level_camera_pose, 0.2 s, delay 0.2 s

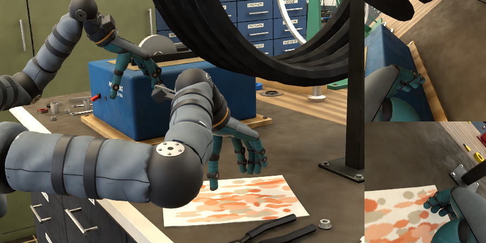R 72 369 937, 1 100 1, 68 -1 73, 83, tips 15 -1 125, 21 97 126, 4 98 125, -12 99 122, -28 99 105. L -122 252 1212, 0 100 0, -88 0 -47, 96, tips 15 12 123, 21 -106 124, 4 -106 125, -13 -107 122, -28 -104 102. Camera 420, -1 27 96, 100 5 0
R518592484501600501568499573083t500500500i500500500m500500500r500500500l500500500 L469563553500600500412500453096t500500500i500500500m500500500r500500500l500500500

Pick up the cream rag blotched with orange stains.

R518600486501600502564498577089t500496499i500501500
